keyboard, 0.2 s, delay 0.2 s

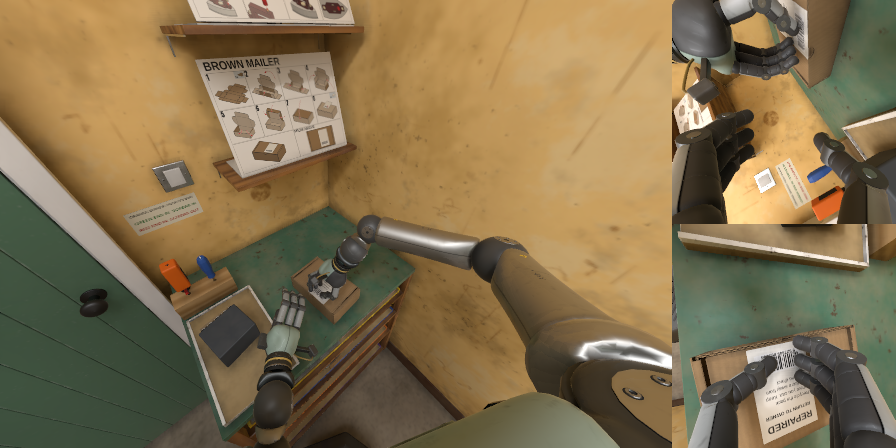R -54 669 428, -45 89 1, -62 -32 72, 19, tips 0 -17 143, 23 19 146, 0 19 146, -23 19 146. L -144 590 327, -10 17 98, -54 82 -20, 69, tips 0 44 145, 23 -42 147, 0 -42 147, -23 -43 147. Base. Head -16 41. Camera 1594, 0 66 75, 100 0 0

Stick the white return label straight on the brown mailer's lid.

R> a12 r2 w11 z5 thumb 0 1 0
